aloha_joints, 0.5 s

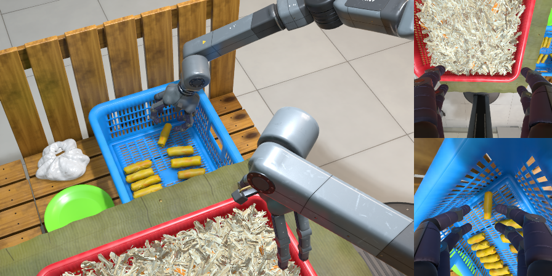R joints 30 66 -56 50 -102 39 20, 579 -713 113, 27 -24 -93, -76 54 -36, 50, tips 22 -35 176, 22 35 176, -22 35 176, -22 -35 176. L joints 102 24 -89 77 -80 98 -37, 617 -11 596, 0 0 -100, 0 -100 0, 151, tips 22 88 176, 22 -88 176, -22 -88 176, -22 88 176. Torso joints 555. Camera 977 455 1590, -26 -56 -79, -92 40 2
[1.785, 0.418, -1.557, 1.336, -1.401, 1.714, -0.639, 1.00, 0.022, 0.088, 0.176, 0.022, -0.088, 0.176, -0.022, -0.088, 0.176, -0.022, 0.088, 0.176, 0.519, 1.160, -0.979, 0.878, -1.777, 0.687, 0.346, 0.33, 0.022, -0.035, 0.176, 0.022, 0.035, 0.176, -0.022, 0.035, 0.176, -0.022, -0.035, 0.176, 0.555]

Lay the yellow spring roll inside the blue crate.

[1.785, 0.416, -1.558, 1.335, -1.402, 1.714, -0.639, 1.00, 0.022, 0.088, 0.176, 0.022, -0.088, 0.176, -0.022, -0.088, 0.176, -0.022, 0.088, 0.176, 0.522, 1.426, -0.947, 1.217, -1.755, 0.822, 0.480, 0.33, 0.022, -0.034, 0.176, 0.022, 0.035, 0.176, -0.022, 0.035, 0.176, -0.022, -0.035, 0.176, 0.555]
